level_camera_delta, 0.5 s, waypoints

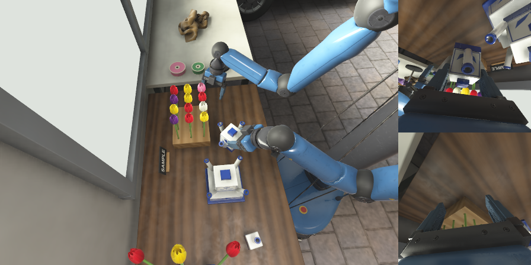R 14 795 672, -17 97 -20, 87 5 -49, 94. L 103 700 358, -44 79 43, -70 0 -71, 68. Base. Camera 1618, -6 87 48, 100 7 0

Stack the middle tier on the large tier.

R500500500 L484439444501458501490 B500500500
